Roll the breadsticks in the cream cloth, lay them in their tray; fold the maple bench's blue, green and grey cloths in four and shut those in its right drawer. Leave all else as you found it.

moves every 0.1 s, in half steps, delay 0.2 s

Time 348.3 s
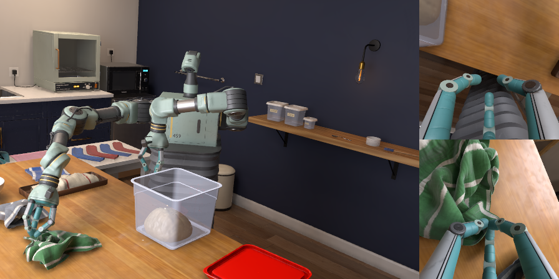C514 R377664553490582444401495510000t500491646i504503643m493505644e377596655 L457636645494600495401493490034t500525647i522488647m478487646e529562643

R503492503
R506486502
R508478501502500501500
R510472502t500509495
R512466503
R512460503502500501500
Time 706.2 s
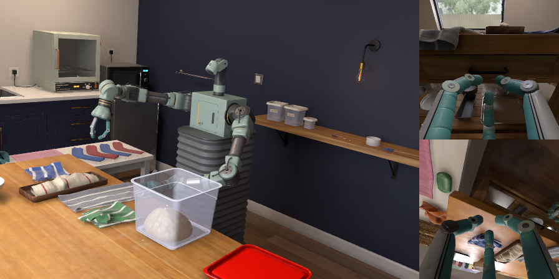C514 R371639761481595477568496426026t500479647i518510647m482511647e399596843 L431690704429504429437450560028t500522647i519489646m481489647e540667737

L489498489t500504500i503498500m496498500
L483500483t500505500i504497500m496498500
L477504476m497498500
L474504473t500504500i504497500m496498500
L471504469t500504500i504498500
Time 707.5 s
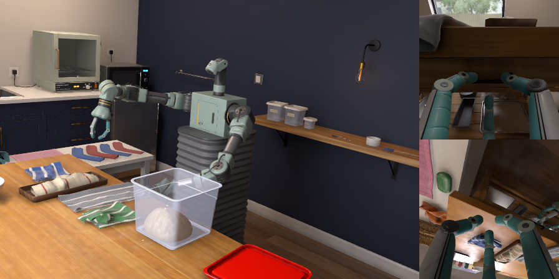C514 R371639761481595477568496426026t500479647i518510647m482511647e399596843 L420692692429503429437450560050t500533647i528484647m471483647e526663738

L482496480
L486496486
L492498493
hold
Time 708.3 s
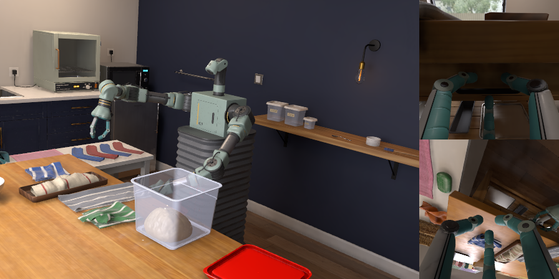C514 R371639761481595477568496426026t500479647i518510647m482511647e399596843 L415693687429504429437450560050t500533647i528484647m471483647e521661740

Lt500490497i488507496m512507496
Lt500497499i496502499m504502499
Lt500490497i488507495m512507495
Lt500502501i502499501m498499501
Lt500493498i491505497m509505497
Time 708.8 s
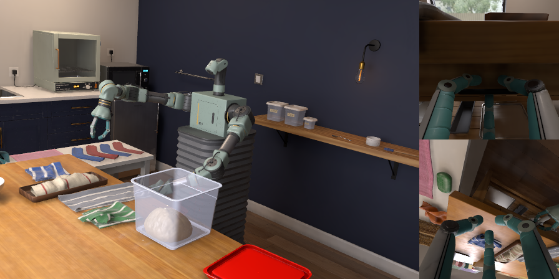C514 R371639761481595477567496426026t500479647i518510647m482511647e399596843 L415693687429504429437450560033t500526645i520488644m479488644e520661740

L502498501t500503503i505497504m495497504
Lt500496499i495502499m505503499
Lt500489496i487508494m514508494
Lt500480490i476514485m524514485
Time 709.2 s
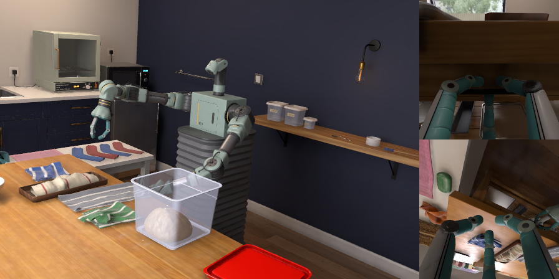C514 R371639761481595477568496426026t500479647i518510647m482511647e399596843 L415693687429504429437450560029t500524645i518489645m481489645e520661740

L503496503t500486494i483510490m518510490
Lt500512506i514490507m491495504
Lt500511507i513489509m492495504
Lt500506503i503495504m501501500
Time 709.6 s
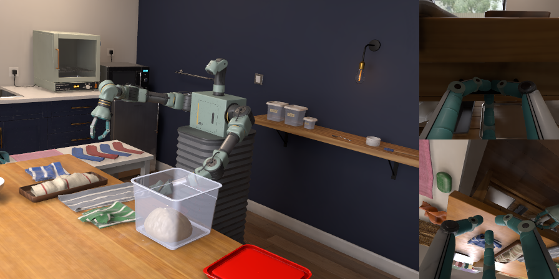C514 R371639761481596477568496426026t500479647i518510647m482511647e399596843 L415693687429504429437450560008t500513642i508499640m487492643e520662740

Lt500493497i489505496m511507495
Lt500487494i482510490m518511491
Lt500501501i502499501m499499501
Lt500507504i510493505m495496503
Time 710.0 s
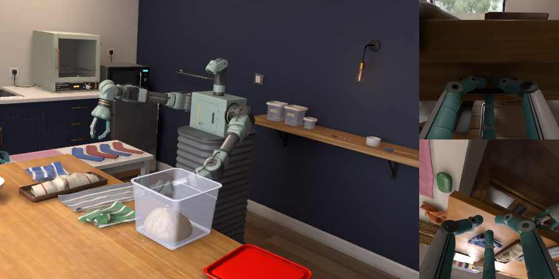C514 R371639761481595477567496426026t500479647i518510647m482511647e399596843 L415693687429504429437450560009t500513643i509496642m487493644e520662740

Lt500505504i508493505
Lt500497499i495502498m507504497
Lt500487494i481511490m519511490
L502498501t500500501i500500501m501501501
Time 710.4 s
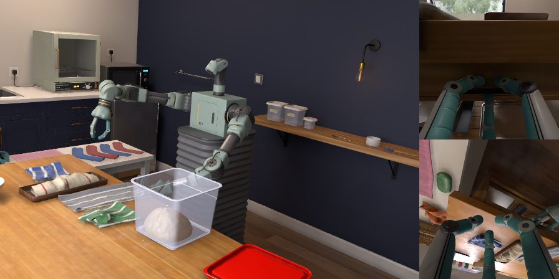C514 R371639762481595477568496426026t500479647i518510647m482511647e399596843 L415693687429503429437450560019t500518646i515492646m484491646e520662740

Lt500500501i499500500m504502498
Lt500496498i494501497m510506494
Lt500503501i505496502m498499501
Lt500502502i504497503
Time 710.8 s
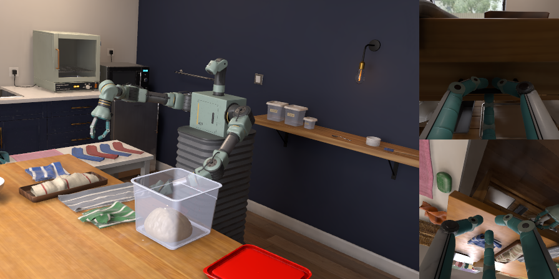C514 R371639761481596477568496426026t500479647i518510647m482511647e399596843 L415693687429504429437450560009t500513644i509496644m487493645e520662740

Lt500497499i495502498m508504496
Lt500487494i483510490m519511489
Lt500482489i476514482m526515482
Lt500488493i483509488m522512485
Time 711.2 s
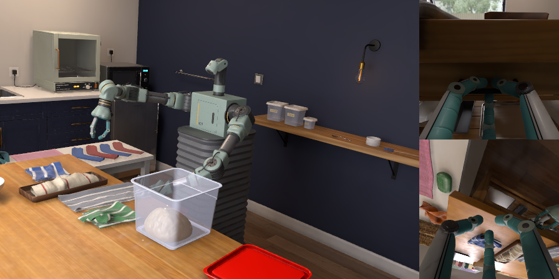C514 R371639761481595477567496426026t500479647i518510647m482511647e399596843 L415693687429504429437450560006t500510644i507497643m487493646e520662740

Lt500490495i486506491m519511488
Lt500483490i478511483m527515479
Lt500477485i472515474m533519470
Lt500477483i471515472m535520467
L506496507t500476483i470516471m535520467
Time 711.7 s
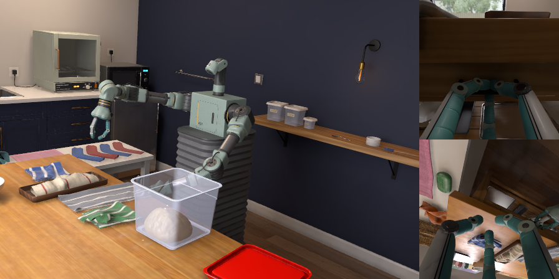C514 R371639761481596477568496426026t500479647i518510647m482511647e399596843 L415693686429504429437450560001t500507643i505498642m489494645e520661740

Lt500477483i471518471
R505494504 Lm529517470
hold
hold
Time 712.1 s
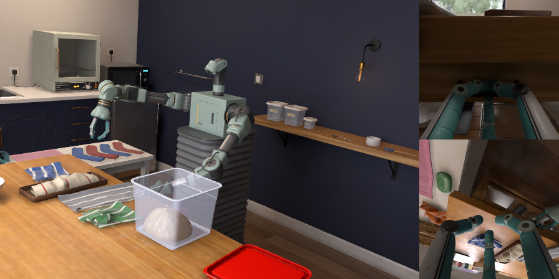C514 R371640761481596477568496426026t500479647i518510647m482511647e398596843 L414693686429504429437450560000t500506642i502496642m495496643e520661740

hold
L511496511
L513496511
L514496514
L516496515
L517496517
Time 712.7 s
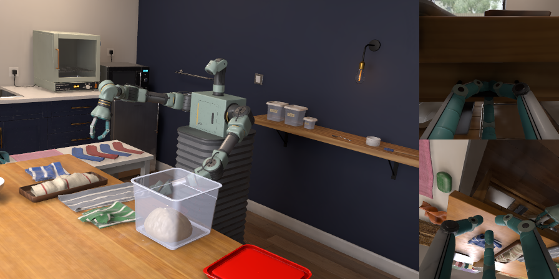C514 R371639761481596477567496426026t500479647i518510647m482511647e399596843 L414693686429503429438450560000t500506642i502496642m495497643e520662740

L519496518
L520496521
L522496521
L525496525
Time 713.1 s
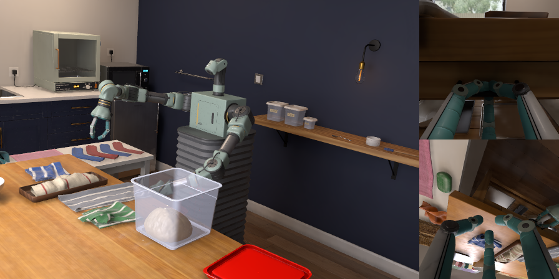C514 R371639761481596477568496426026t500479647i518510647m482511647e399596843 L416693688429503429437450560000t500506642i502496642m495497643e522662739

L528496528
L532496532
L537496536
L540496540
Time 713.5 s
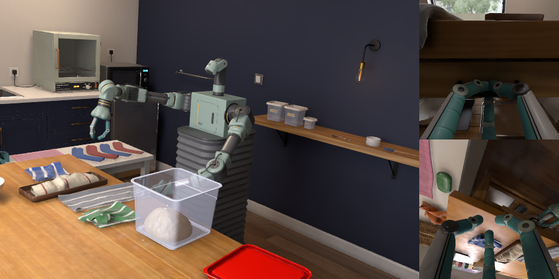C514 R371639761481596477568496426026t500479647i518510647m482511647e399596843 L418693690429503429437450560000t500506642i502496642m495497643e526664739

L543496543
L541496542
L540496540
L535496536
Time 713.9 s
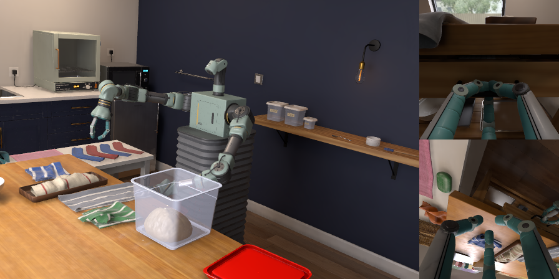C514 R371639761481596477568496426026t500479647i518510647m482511647e399596843 L423693695429503429438450560000t500506642i502496642m495496643e532666738

L529496529
L522496521
hold
hold
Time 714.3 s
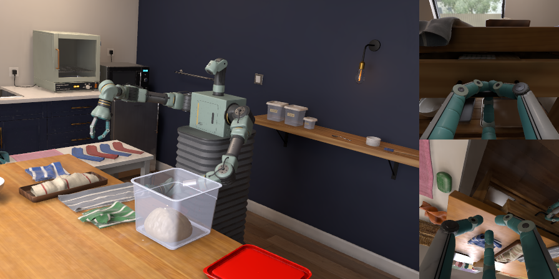C514 R371639761481596477568496426026t500479647i518510647m482511647e399596843 L427693699429504429438450560000t500506642i502496642m495496643e536667738

hold
L514496514
L520496519
L526496526e514502497
L531496531
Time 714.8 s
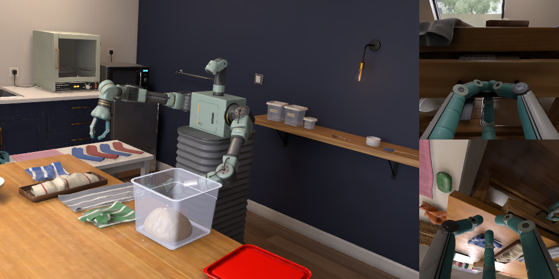C514 R371639761481596477568496426026t500479647i518510647m482511647e399596843 L428693700429503429438450560000t500506642i502496642m495496643e537668738

L535496536
L538496539
L541496542
L543496543
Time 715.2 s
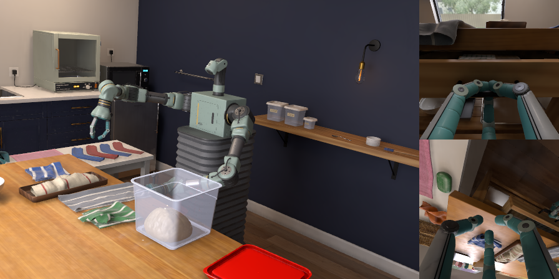C514 R371639761481596477568496426026t500479647i518510647m482511647e399596843 L431693704429503429437450560000t500506642i502496642m495496643e540668738

L547496544
L546496546
L548496547
L548496547
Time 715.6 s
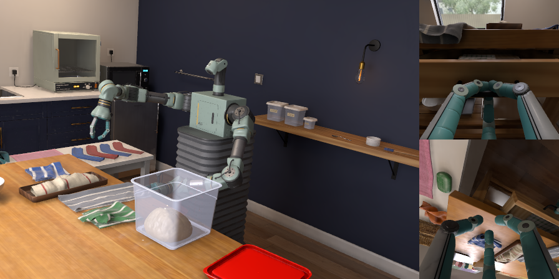C514 R371639761481596477567496426026t500479647i518510647m482511647e399596843 L437693709429504429438450560000t500506642i502496642m495496643e546670738

L548496547
L546496546
L543496543
L541496542
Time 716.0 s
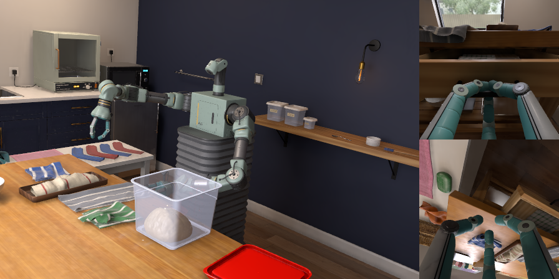C514 R371639761481596477567496426026t500479647i518510647m482511647e399596843 L443693715429504429437450560000t500506642i502496642m495496643e551673740

L538496539
L535496536
L531496531
L526496526
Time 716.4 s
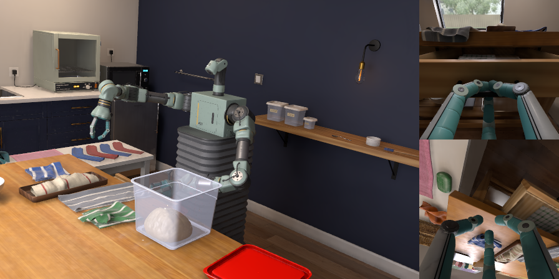C514 R371639761481596477567496426026t500479647i518510647m482511647e399596843 L448693720429504429437450560000t500506642i502496642m495496643e555674741

hold
L514496514
hold
hold
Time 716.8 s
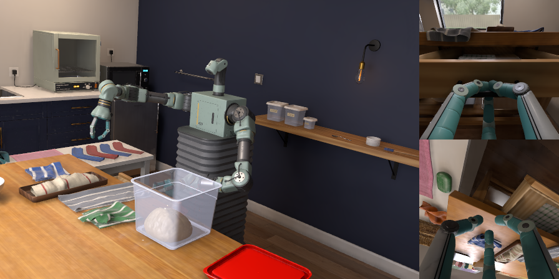C514 R371639761481596477567496426026t500479647i518510647m482511647e399596843 L450693723429503429438450560000t500506642i502496642m495496643e557675742

L517496517
L525496525
L531496531
L534496535
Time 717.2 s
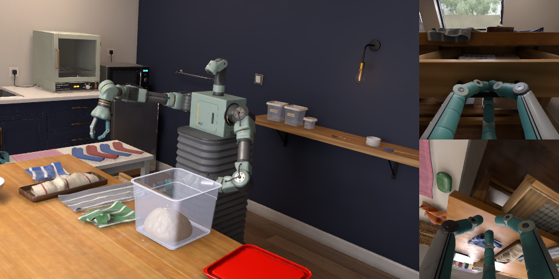C514 R371639761481596477568496426026t500479647i518510647m482511647e399596843 L451693724429503429437450560000t500506642i502496642m495496643e558675742

L534496535
L534496535
L534496535
L534496533
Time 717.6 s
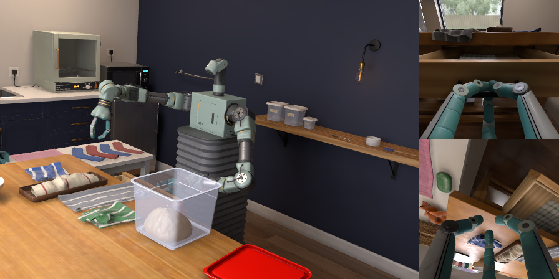C514 R371639761481596477567496426026t500479647i518510647m482511647e399596843 L455693728429503429437450560000t500506642i502496642m495496643e561677744

L534496535
L532496532e515504506
L526496527
hold
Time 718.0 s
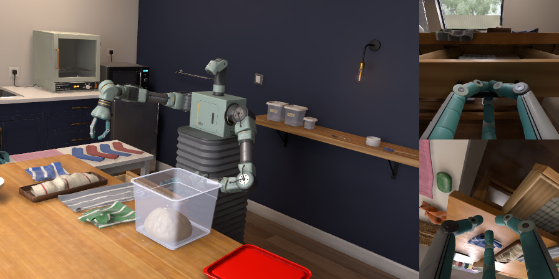C514 R371639761481596477567496426026t500479647i518510647m482511647e399596843 L459693732429503429437450560000t500506642i502496642m495496643e564678745

L512496513
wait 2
L514496514
L518496520
L523496524
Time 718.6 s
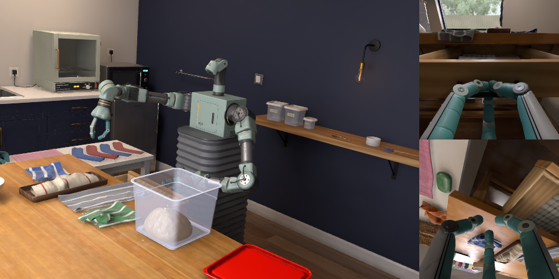C514 R371639761481596477567496426026t500479647i518510647m482511647e399596843 L460693733429503429437450560000t500506642i502496642m495496643e564678745

L525496525
L525496525
L525496525
L525496525
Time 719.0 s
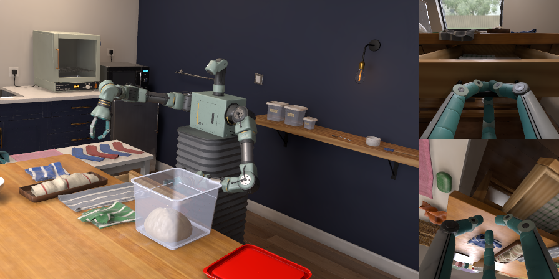C514 R371639761481596477568496426026t500479647i518510647m482511647e399596843 L462693735429503429437450560000t500506642i502496642m495496643e566678746

L525496525
L520496521
hold
hold
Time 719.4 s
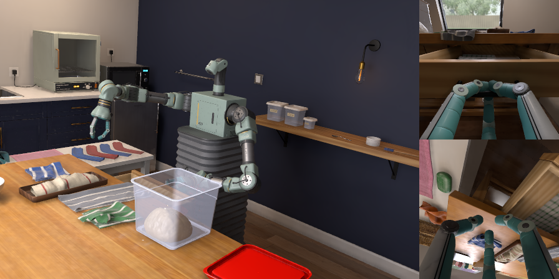C514 R371639761481596477567496426026t500479647i518510647m482511647e399596843 L464693737429503429437450560000t500506642i502496642m495496643e568679747

hold
L506494507i473518472m529518471
L504492506t500488491i483513484m519512483
L505492504t500509501i506499499m497499498
Lt500524504i523489504m479489503
Lt500524504i525487505m477487504
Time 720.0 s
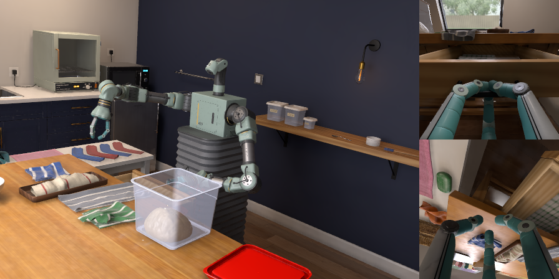C514 R371639761481596477568496426026t500479647i518510647m482511647e399596843 L465693738429504429437450560000t500507642i502496642m495496643e568679747

Lm478488503
Li509495502m491495501
Lm498499501
Lm502501500
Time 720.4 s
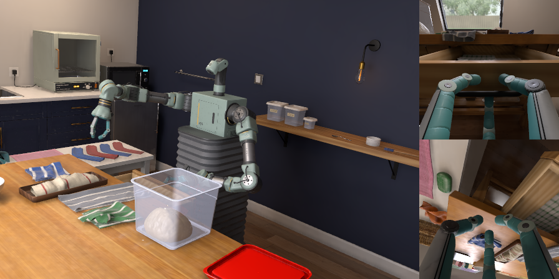C514 R371639761481595477568496426026t500479647i518510647m482511647e399596842 L466693738429503429437450560047t500531646i526485646m471483646e568679747

hold
L499498502
hold
hold
hold
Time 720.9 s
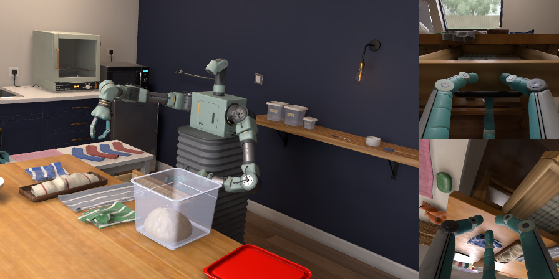C514 R371639761481595477568496426026t500479647i518510647m482511647e399596842 L465693738429504429437450560048t500532646i527484647m472484647e568679747

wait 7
L500496500
hold
hold
L508496507504502500500
L514496514507504498500
L522498520514506497500
L527498524517508494500
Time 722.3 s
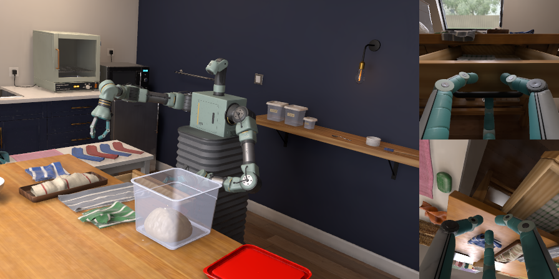C514 R371639761481595477568496426026t500479647i518510647m482511647e399596842 L465693738429504430438450560048t500532646i527484647m472484647e569679747

L525498523518508492500
L521494517518508492500i499501500
L516482508520506493500t500497499i495503498m505503498
L510468502524504494500t500499500i499501500m502501500
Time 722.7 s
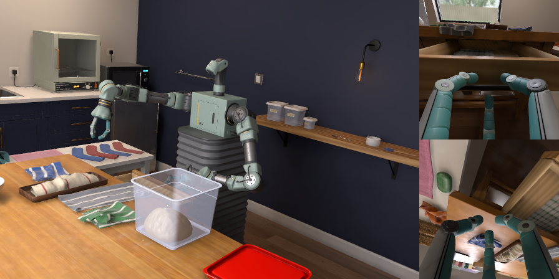C514 R371639761481595477568496426026t500479647i518510647m482511647e399596842 L469693742427513433438446557048t500532646i527484647m472484647e573677746

L510448496527502498500t500497500i495503499m505503499
L510430491530500499500t500500501i501499501m499500501
L511422487534498501500t500497499i496502499m503502499
L510424485534496501500t500501501i503499501m498499501e494468467
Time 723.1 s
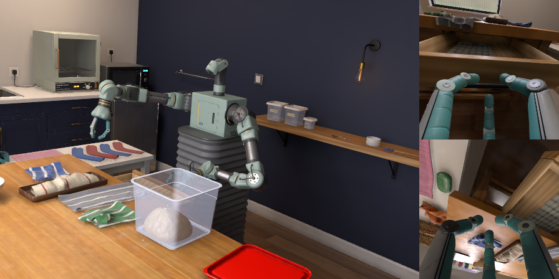C514 R371639761481595477568496426026t500479647i518510647m482511647e399596842 L471688742426523437438440551041t500530646i524486646m476486646e575673743

L507434483534494501500
L504444480532492500500t500501501i502499501m499499501
L497452475533490498500
L490456470533488498500
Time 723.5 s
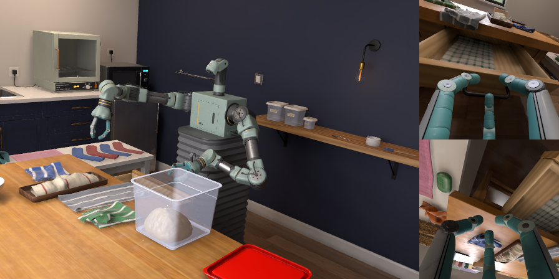C514 R371639761481595477568496426026t500479647i518510647m482511647e399596842 L472677739427535441438431537043t500530647i525486647m475486647e574669738

L484458466534486496500
L479460461532484495500t500499500
L476462458532482495500
L474466457531480497500
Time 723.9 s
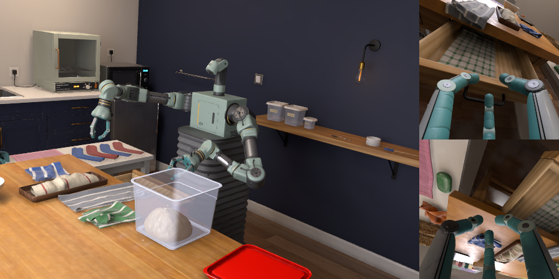C514 R371639761481595477568496426026t500479647i518510647m482511647e399596842 L471671734431546444435427520043t500530647i525486647m475485647e568666734

L476468458531480497500
L477472461530480499500t500499500i499500500m501501500
L481476462530478499500
L484480466528476500500
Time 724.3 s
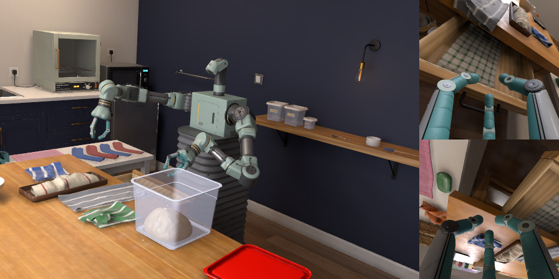C514 R371639761481595477568496426026t500479647i518510647m482511647e399596842 L467666727438557446433426500042t500529647i525486647m475485647e559662731

L488484470527476502500
L493486474526474504500i499501500
L495488474528474505500
L497490475528472507500
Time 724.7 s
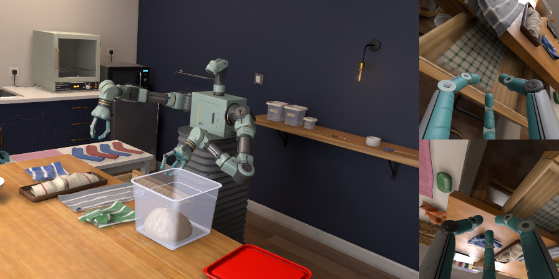C514 R371639761481595477568496426026t500479647i518510647m482511647e399596842 L464664721444565448435427479040t500528647i524486647m476486647e554660729

L497488475528470507500e473492498
L497490475529468507500t500499500m501500500
L496490477529466509500
L499490476529464509500
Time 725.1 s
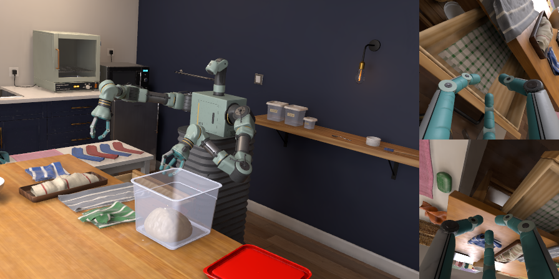C514 R371639761481595477568496426026t500479647i518510647m482511647e399596843 L464663717450571450443430458039t500528647i523486647m476486647e550658728

L501490477529462509500
L501490477527462508500
L501492477526460510500
L500492478526460510500
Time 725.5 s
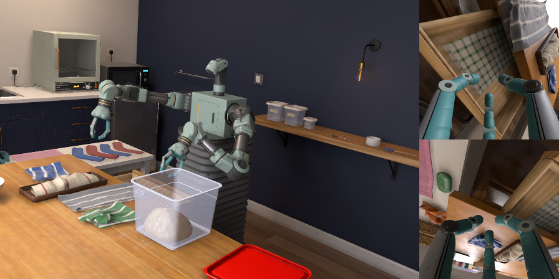C514 R371639761481595477568496426026t500479647i518510647m482511647e399596843 L464662712456576453457436437038t500527647i523486647m477486647e547655727

L500492478524460510500e478488496
L500492478524462510500t500498500i498501500m501501500
L501492481522462509500t500499500i499501500
L501492481520462510500
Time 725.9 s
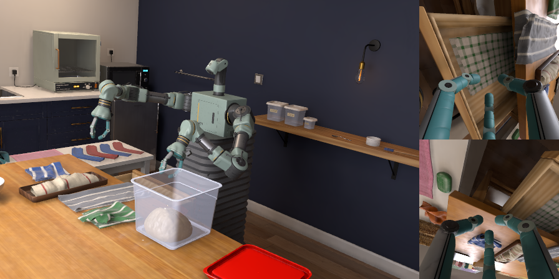C514 R371639761481595477568496426026t500479647i518510647m482511647e399596843 L464661708461580455476444421038t500527647i523486647m477486647e544652725

L503494482520462510500
L503494482518464509500
L502494484517466507500
L501492486515468506500
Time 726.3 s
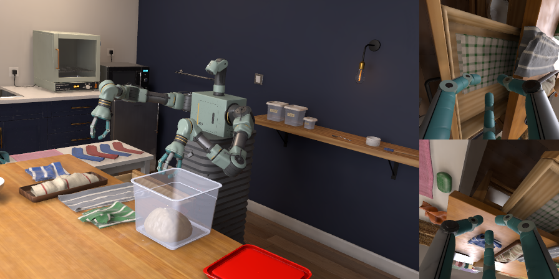C514 R371639761481595477567496426026t500479647i518510647m482511647e399596843 L464661705466583457497453412036t500526647i522487647m478487647e543649724

L501494487515470506500
L503494488512472507500t500499500i499500500
L502494490510474506500e487494501
L504494491509476506500e487496501
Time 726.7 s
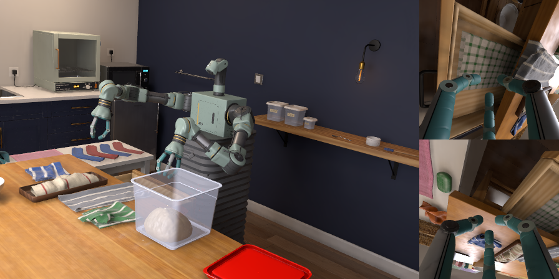C514 R371639761481595477568496426026t500479647i518510647m482511647e399596843 L464660702471586458515461409036t500526647i522487647m478487647e541646723

L501494492509480504500
L502496494507484503500
L501496498
hold
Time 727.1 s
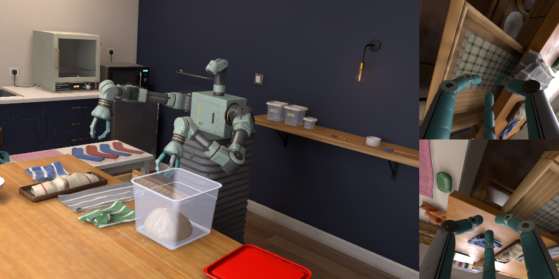C514 R371639761481595477568496426026t500479647i518510647m482511647e399596843 L465660700473587459527467410035t500525647i522487647m478487647e540644722

hold
hold
hold
hold
L503496503
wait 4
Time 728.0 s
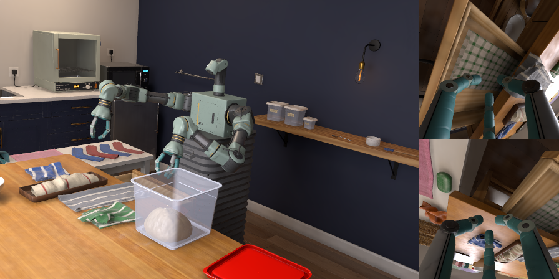C514 R371639761481595477568496426026t500479647i518510647m482511647e399596843 L465660700474588460530468410035t500525647i522487647m478487647e540644722

L501492503
Re501500492 L501486503e494494504
R501500503e500498494 L501478503e494486504
Re500494496 L503470503e494478504
Re500492496 L503464503e495472502
Re500490496 L501458503e495464502
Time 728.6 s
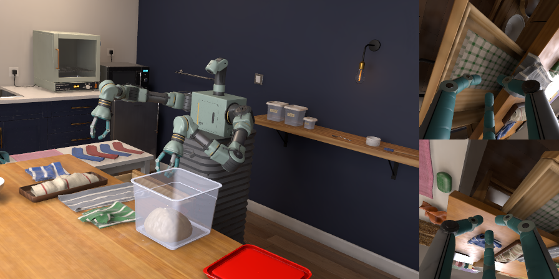C514 R371639761481595477568496426026t500479647i518510647m482511647e398595843 L465658700474588460530468410035t500525647i522487647m478487647e540642722

R503498503e500486496 L501450503e495456502
Re499484497 L501446503e495452502
Re500484496 L501442503e495450502
Re500484496 L501442503e495448502
